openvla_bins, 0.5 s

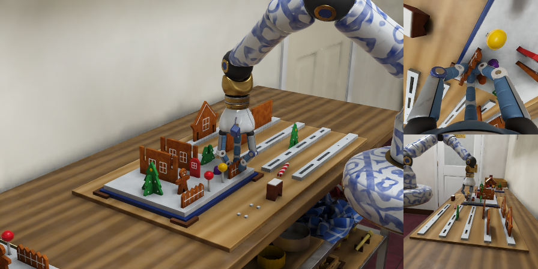R 86 75 1434, 1 95 31, -81 -17 56, 4, tips 0 -13 146, 7 4 144, -7 4 144. Camera 1397, 1 -94 -34

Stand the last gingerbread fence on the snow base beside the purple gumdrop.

128 130 129 129 129 126 0 128 126 129 129 130 130 127 129 130
